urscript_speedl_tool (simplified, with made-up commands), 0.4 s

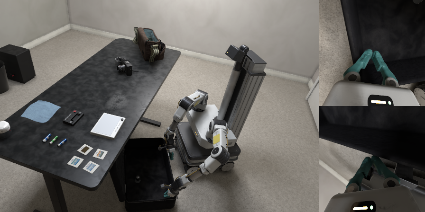R 248 1444 1221, 20 86 -46, -35 50 79, 0. L 197 1456 902, -42 91 8, 20 1 98, 0. Camera 1578, 6 61 79, 99 -10 0

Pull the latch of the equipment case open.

right: speedl(in_tool([-0.013, 0.045, -0.025, 0.00, 0.00, 0.00]), a=5)
right: rq_move(255)
left: speedl(in_tool([-0.003, -0.009, 0.002, 0.00, 0.00, 0.00]), a=5)
left: rq_move(251)
